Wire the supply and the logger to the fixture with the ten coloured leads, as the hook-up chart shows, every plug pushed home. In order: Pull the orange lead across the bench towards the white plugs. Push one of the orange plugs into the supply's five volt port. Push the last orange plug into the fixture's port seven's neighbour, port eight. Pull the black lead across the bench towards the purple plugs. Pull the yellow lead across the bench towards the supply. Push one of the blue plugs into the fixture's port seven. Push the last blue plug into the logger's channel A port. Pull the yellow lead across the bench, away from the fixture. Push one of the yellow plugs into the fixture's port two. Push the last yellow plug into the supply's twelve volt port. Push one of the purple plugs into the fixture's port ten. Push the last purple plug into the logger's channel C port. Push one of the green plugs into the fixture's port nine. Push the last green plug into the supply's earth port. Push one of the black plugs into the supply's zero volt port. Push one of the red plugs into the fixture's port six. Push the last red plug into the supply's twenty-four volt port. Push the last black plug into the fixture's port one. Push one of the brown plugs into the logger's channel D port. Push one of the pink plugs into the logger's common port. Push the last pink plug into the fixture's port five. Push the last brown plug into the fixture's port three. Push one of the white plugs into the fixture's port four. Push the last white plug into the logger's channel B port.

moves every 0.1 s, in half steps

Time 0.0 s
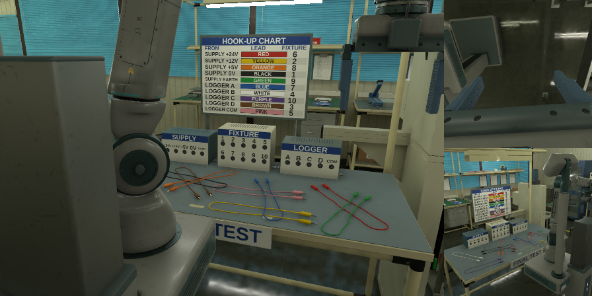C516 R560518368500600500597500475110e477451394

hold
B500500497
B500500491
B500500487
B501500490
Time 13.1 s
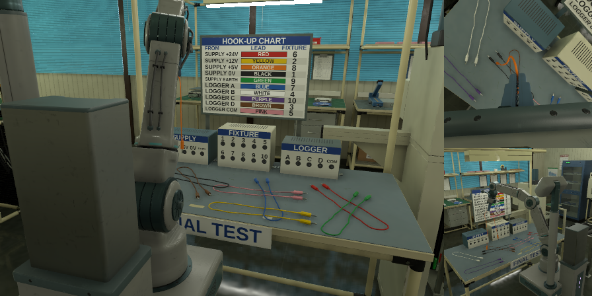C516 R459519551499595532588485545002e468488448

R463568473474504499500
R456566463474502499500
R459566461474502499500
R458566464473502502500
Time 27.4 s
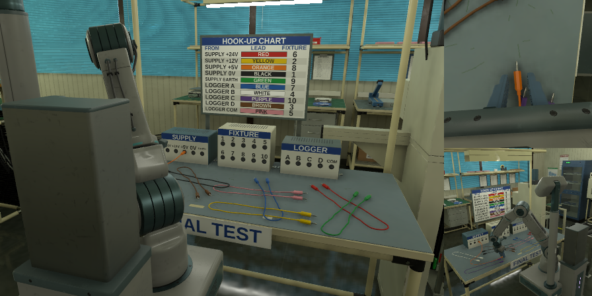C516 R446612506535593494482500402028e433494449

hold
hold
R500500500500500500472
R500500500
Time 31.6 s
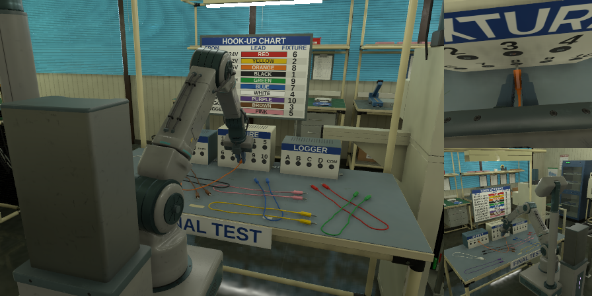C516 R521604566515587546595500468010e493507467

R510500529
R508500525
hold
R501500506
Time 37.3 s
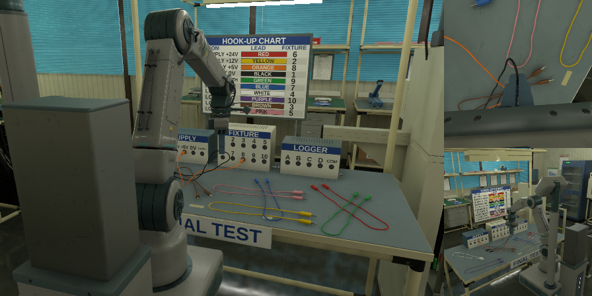C516 R500578518501600501500501400002e470486442

R494368510499486503500
R493370508500486500500
R495376507503488498500
R495382507507490496500
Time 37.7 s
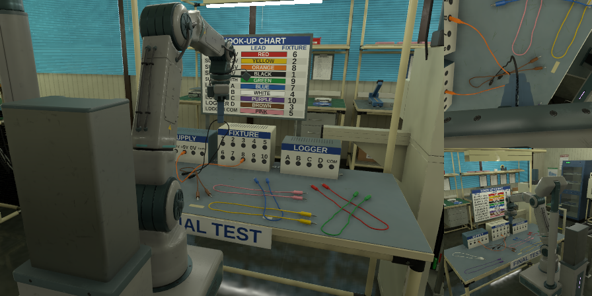C516 R499551520500600502509502400002e469484437

R497386506510492497500
R497392506511492496500
R497398506515494494500
R496400505517494493500
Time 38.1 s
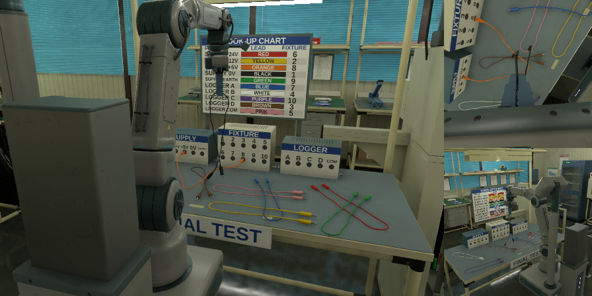C516 R498528521504599510515509402002e468483433

R498402504519496493500
R499406505519496493500
R498406504519498493500
R498408504518498494500
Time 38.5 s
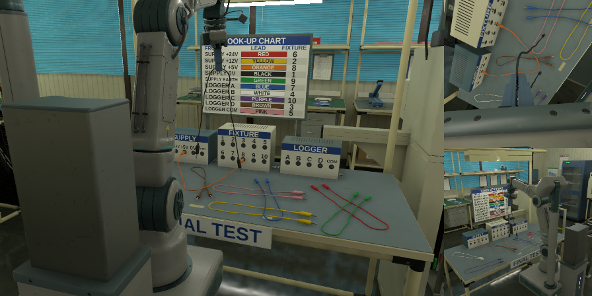C516 R498508522508597523518522404002e468482430

R498414504519498496500
R498426504516498495500
R498454501
hold
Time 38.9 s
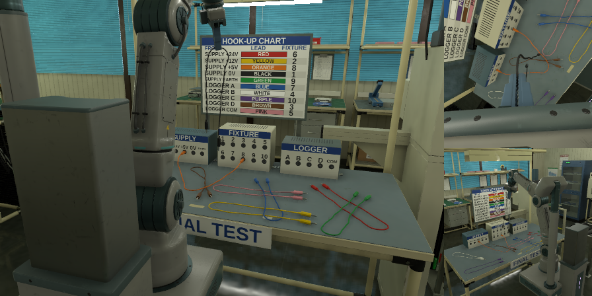C516 R497493522511594533520531407002e468482431

R502500503501500502500
hold
hold
hold
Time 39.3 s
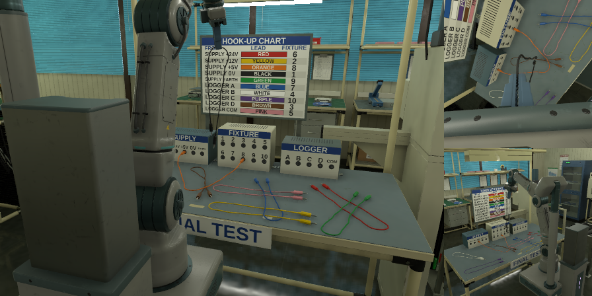C516 R497493523510594534520531407002e468482431

hold
hold
hold
hold
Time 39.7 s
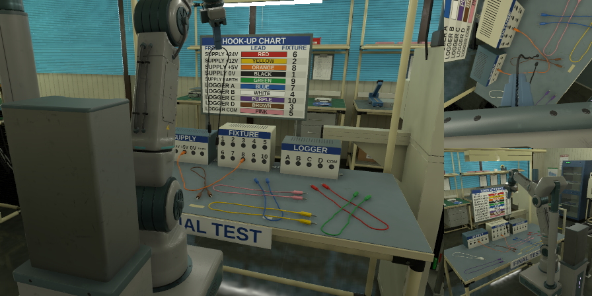C516 R497493523510594534520531407002e468482431

hold
hold
hold
hold
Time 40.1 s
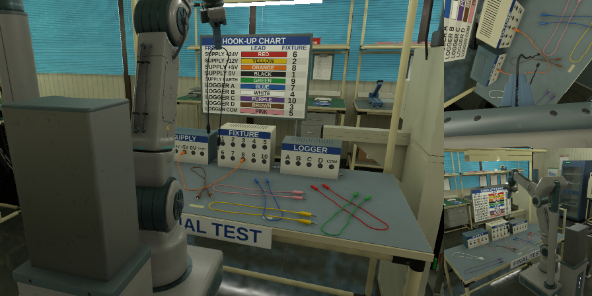C516 R497493523510594534520531407002e468482431

hold
R452508528503496501500
R402516555507492500500
R381524567510488501500
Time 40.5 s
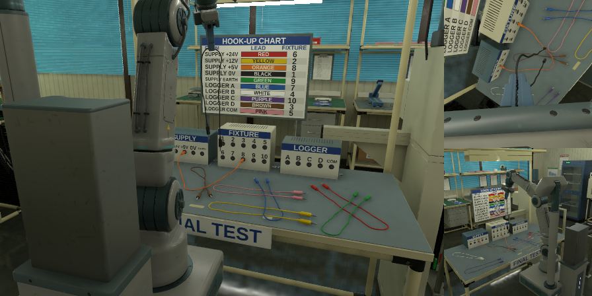C516 R488495528509593536522533408002e466482432

R394524560512488505500
R410526552513488506500
R408526553513486506500
R402526555512486505500
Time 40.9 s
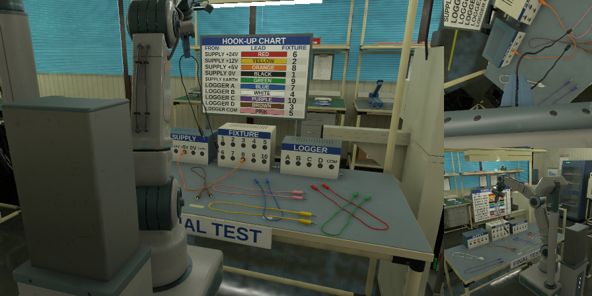C516 R468500540503590544529541414002e462483434

R397526558512488505500
R399528557513488506500
R407528552513486506500
R423530543510486506500
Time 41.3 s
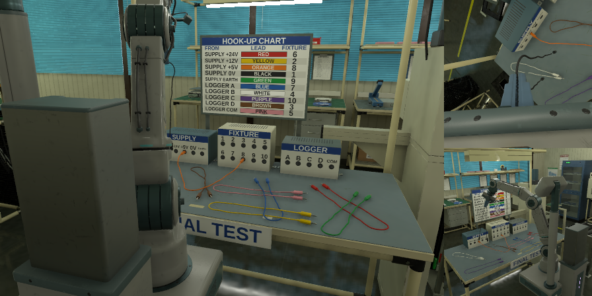C516 R447506552495586551535549420002e458484439

R433538536505488504500
R436554533497490502500
R436568530487494498500
R452576521479496496500
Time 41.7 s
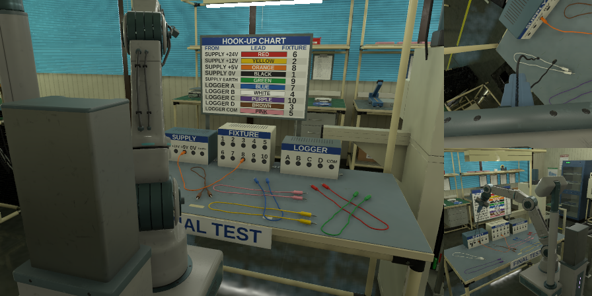C516 R434516559491587549540548422002e455488447

R472574504474496495500
R494566478468496493500
R502562455463496492500
R506562443463498492500
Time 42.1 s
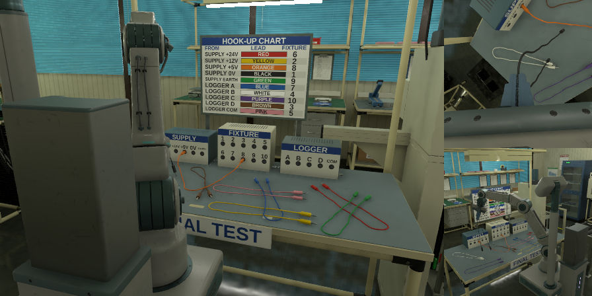C516 R430531556494596529544528415002e452493455

R515562438464498493500
R531560434471498494500
R543560431479500496500
R550562427484500496500
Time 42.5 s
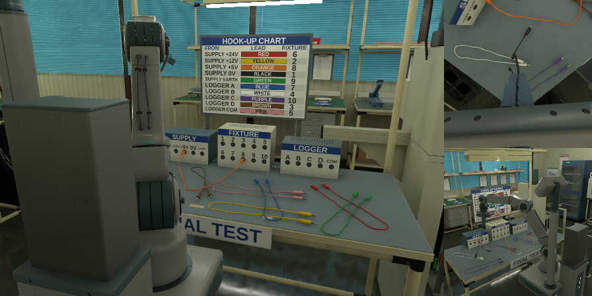C516 R436544543498600509546509411002e454490451

R549566425485500497500
R548574423486500496500
R547580422489500497500
R545588418490500499500
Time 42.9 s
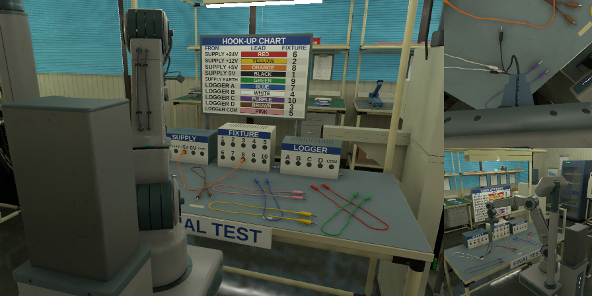C516 R445559527500600499546499411002e457485441

R543592419
R542594420494500501500
R543592419494500501500
R543594419493500500500
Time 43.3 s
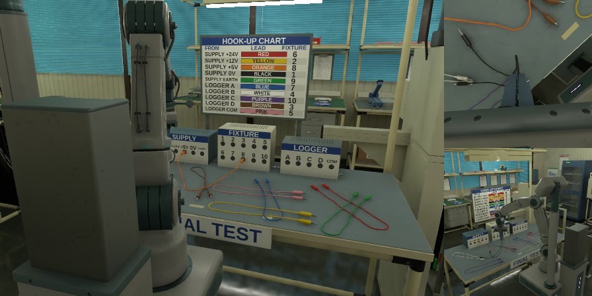C516 R454578510499600495546496411002e460483434

R542594418493500500500
R543594419493500500500
R544592421
R539584428496500500500
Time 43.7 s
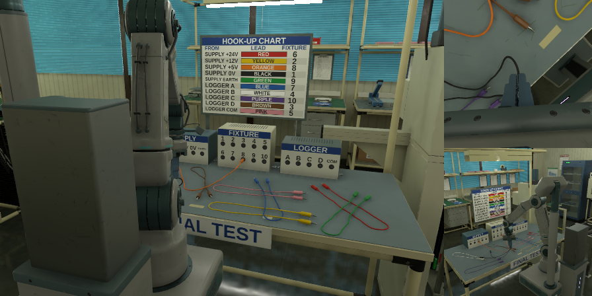C516 R463598493499600490546492412002e462482432

R530568441496500500500
R518540464
hold
hold
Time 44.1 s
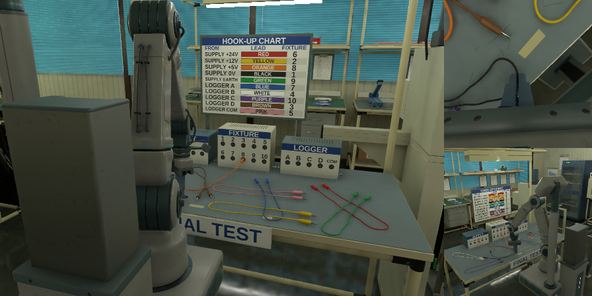C516 R467607485499599488546490412002e463483434

hold
hold
hold
R500500500500500500526
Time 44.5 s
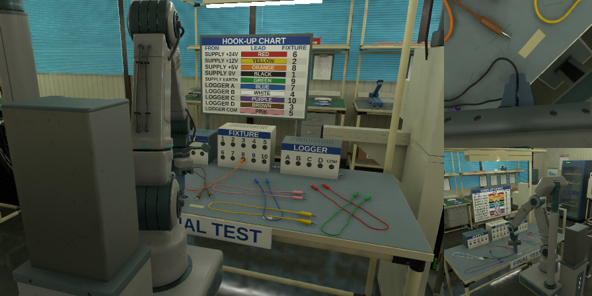C516 R467607485499599488546490412002e463483434

hold
hold
hold
R493488495
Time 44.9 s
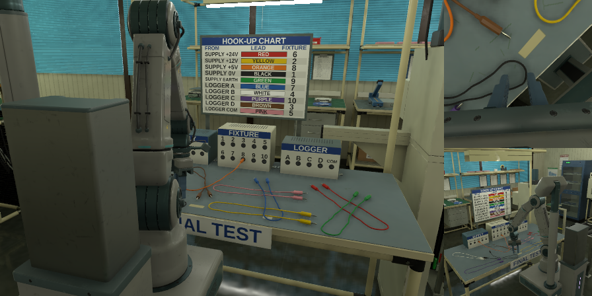C516 R467607485499599488546490412028e463483434

R480468489
R495454480502492499500
R542456473504480495500
R592472472508468493500
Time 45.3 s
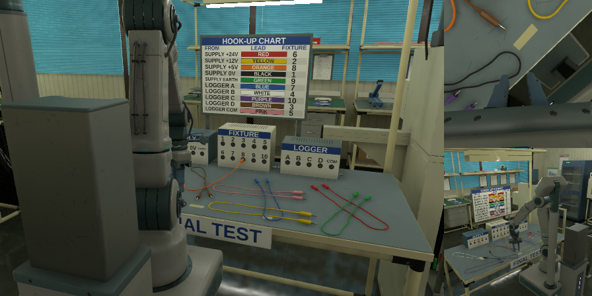C516 R468600481501599490551491415028e463480424

R621486474509462492500
R632496476512462493500
R636498479512462493500
R636500479512462493500
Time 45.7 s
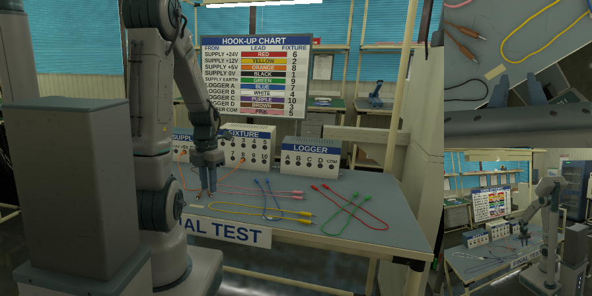C516 R494598476507600499572494431028e466479417

R636500479512462493500
R636498479513462495500
R636498476512462497500
R635500477512462497500
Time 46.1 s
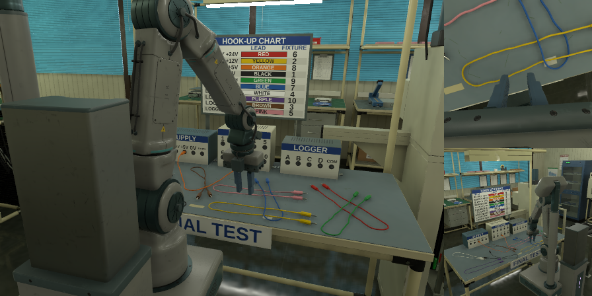C516 R521598471508599510588498452028e472480419

R635500477512462497500
R613510480511468498500
R575530486508478498500
R538534494503488498500
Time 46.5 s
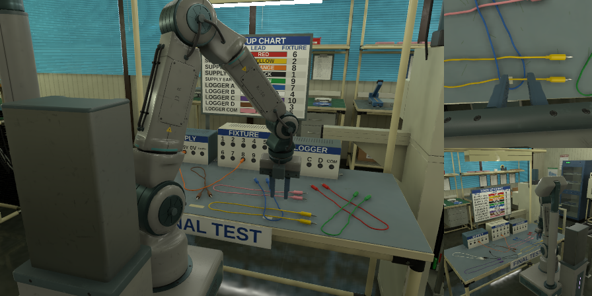C516 R543600467505598519596501472028e483483426

hold
R503504501
hold
hold
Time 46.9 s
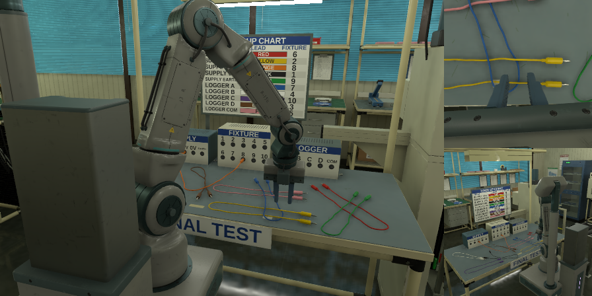C516 R545603467505598520597500474028e486484428

hold
R500524500500500500488
R500548500502500499486
R500560500
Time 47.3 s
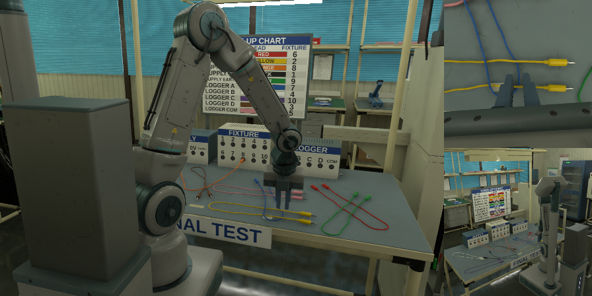C516 R545609467506598520597500474014e488485430

R500550500
R500530500
hold
R500500500500500500500
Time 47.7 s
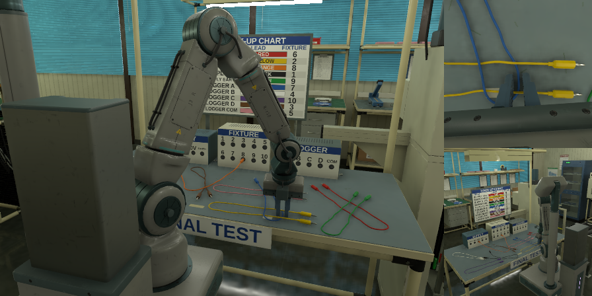C516 R545614467506598520597500474014e493487433

R500500500
hold
R500500500500500500486
hold
hold
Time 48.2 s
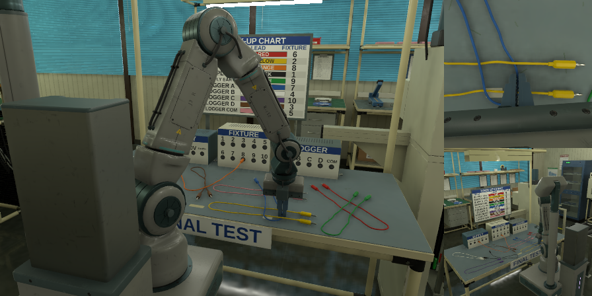C516 R545614467505598520597500474002e493487433

hold
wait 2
R500470500494500501500
R501438502486500504500
R499406503478500506500
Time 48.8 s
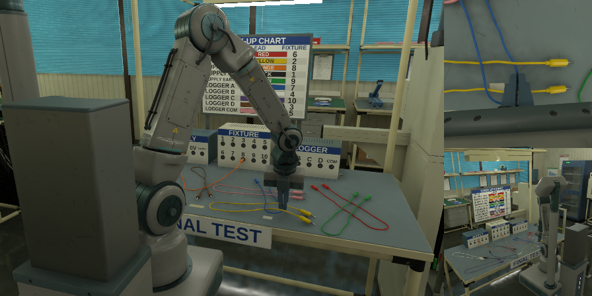C516 R545606467504599514597500474002e489486432

R500390500475500508500
R503378501477500509500
R503372501480500509500
R504370502484500512500
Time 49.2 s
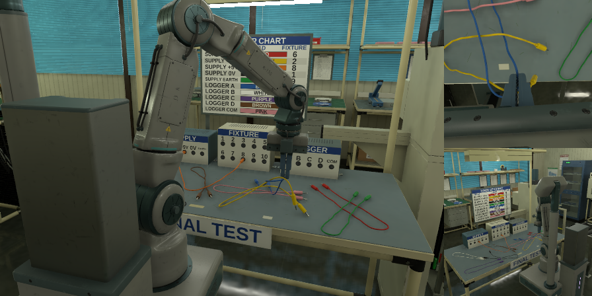C516 R546581468498600499596502474002e481483428

R505368504488500512500
R506368506491500512500
R506368506493500511500
R505368504
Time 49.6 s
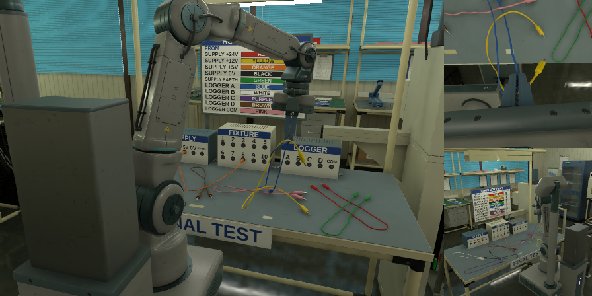C516 R547553468491599493596507473002e479482426

R505368504500502500500
R504366502506502494500
R505366504510500489500
R504366507515500482500
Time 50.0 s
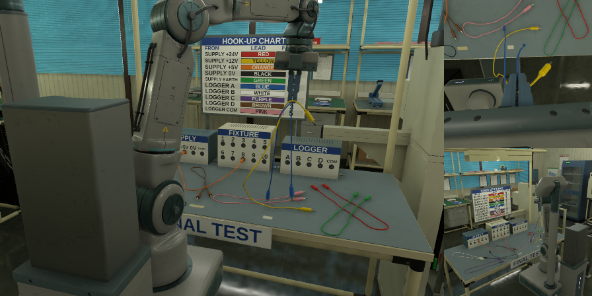C516 R548526469496600497596503472002e478481423

R504366514517500478500
R504366535518500476500
R506374554520498475500
R505400569522496478500
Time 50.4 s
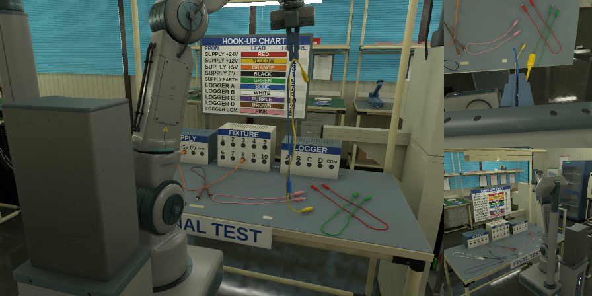C516 R549499476514599510595489472002e478481423

R505432571525496479500
R507478579525498483500
R506512587523498489500
R508532593521498492500
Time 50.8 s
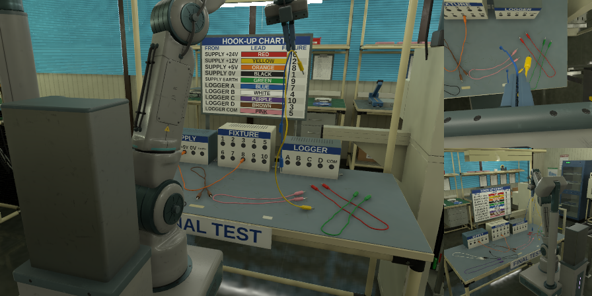C516 R550495493524594526594484471002e478482426

R508534597520498491500
R505534592520498491500
R503538584517498493500
R501554581505500501500
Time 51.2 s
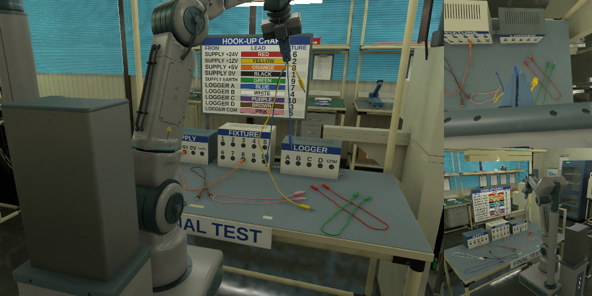C516 R551503511528589537594483470002e478483430

R501570581493502508500
R502578566483502515500
R499576542480502517500e530536575
R483572526480502517500
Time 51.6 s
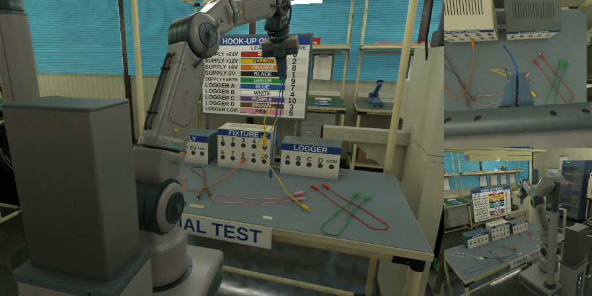C516 R551519523519595526595489470002e483489444

R464572526480502517500
R451568526481502516500
R451568526481502516500
R451568526480502514500
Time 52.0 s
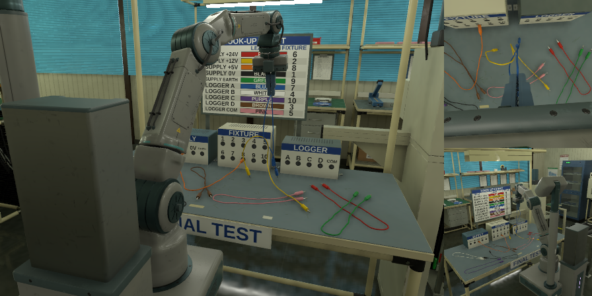C516 R542533528509599512595495470002e484493452

R449570527480500514500
R442568527484500512500
R432564523489500509500
R422560517494500506500
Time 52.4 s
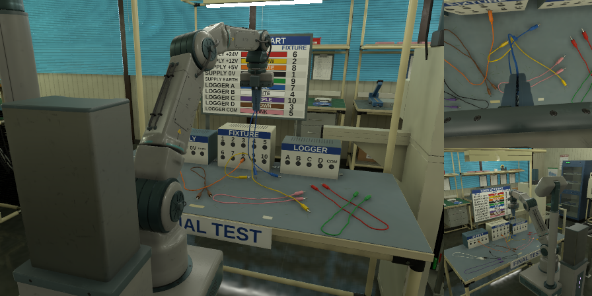C516 R529547534501600502595499470002e482497459

R417562516496500505500
R413566518
R411574522498500501500
R410582525
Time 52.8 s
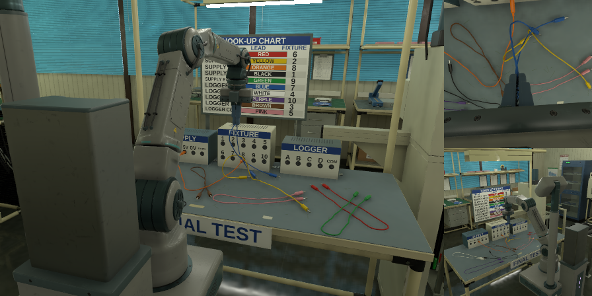C516 R511561538500600500595500470002e474495459

R411590526
R412594528
R409596527
R409594527
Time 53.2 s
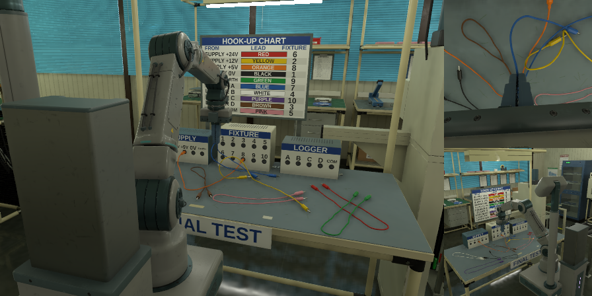C516 R493581544500600500595500470002e467497463

R411594526e460526535
R412594528
R414594527
R422584525
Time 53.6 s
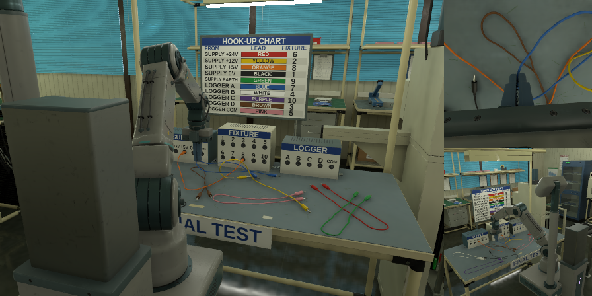C516 R475600549500600500595500470002e459504470

R435568519
R462538510
R489514504
R500500500
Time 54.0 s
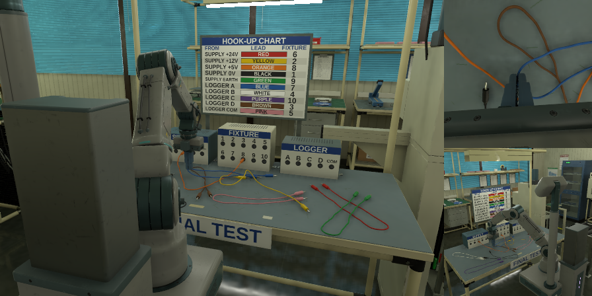C516 R468607551500600500595500470002e456508474

hold
hold
hold
hold
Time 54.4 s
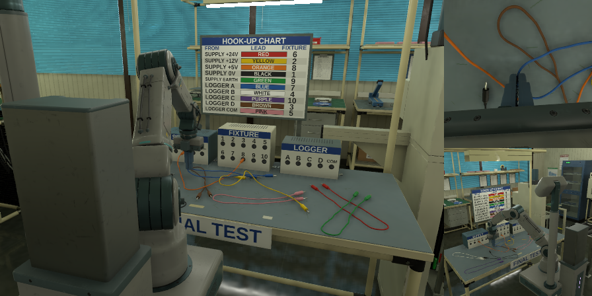C516 R468607551500600500595500470002e456508474

hold
R500500500500500500526
hold
hold
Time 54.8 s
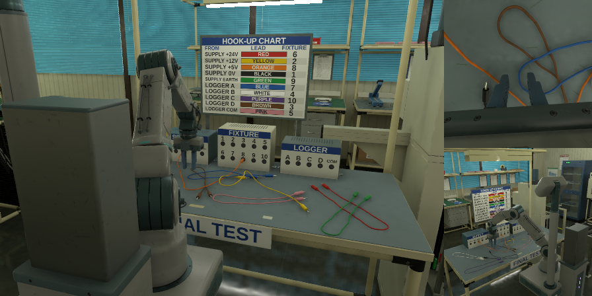C516 R468607551500600500595500470028e456508474

hold
R499488491
R494468478
R512454470503510498500
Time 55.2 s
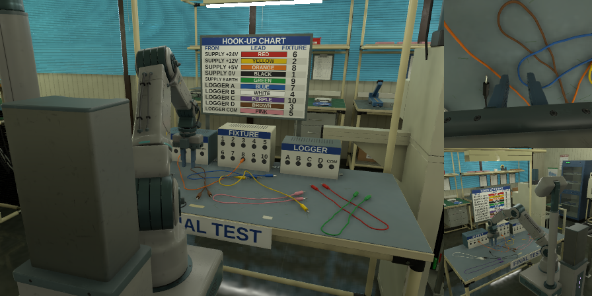C516 R468603549500600500595500469028e455506472

R550456471510526497500
R591468482515542494500
R615482495520550491500
R625494504520554486500
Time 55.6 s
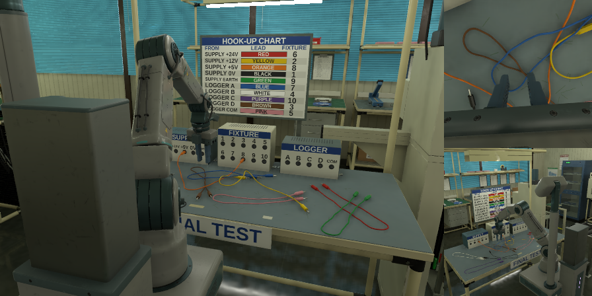C516 R486598546507599511582500443028e458499465

R629498506519556484500
R629498506518556483500
R629498506517554481500
R629498506513554479500
